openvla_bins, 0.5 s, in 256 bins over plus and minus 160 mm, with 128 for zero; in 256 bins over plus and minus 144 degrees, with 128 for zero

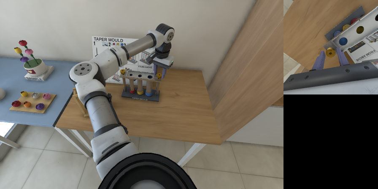R 97 -110 723, 0 65 76, -83 -42 37, 38. Base. Head 6 50. Camera 1455, 0 -64 -77

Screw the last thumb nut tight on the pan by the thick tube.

128 128 128 128 94 88 89 128 128 128 128 128
